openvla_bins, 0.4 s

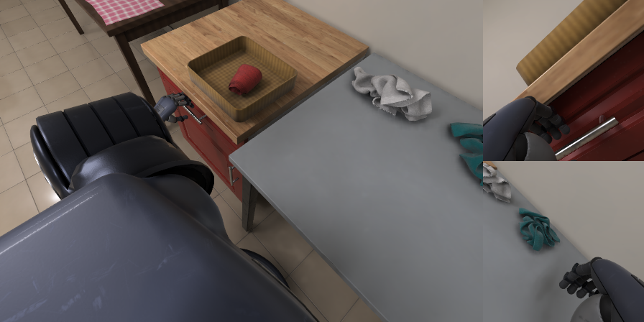R 568 247 267, 10 37 93, 56 -79 25, 59, tips 15 10 125, 21 84 126, 4 84 126, -12 85 122, -27 87 109. L -205 -189 851, 52 -12 84, -47 79 40, 35, tips 15 -22 124, 21 -72 126, 4 -73 125, -12 -74 122, -28 -75 109. Base. Head 50 60. Camera 1337, 0 -50 -87

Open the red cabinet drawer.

128 128 128 128 128 128 158 128 128 128 128 128 128 128 128 128 128 128 128 128 128 128 130 127 132 128 128 128 92 128 126 128 128 130 128 128 129 128 128 130 128 128 130 128 128 128 128 128 128
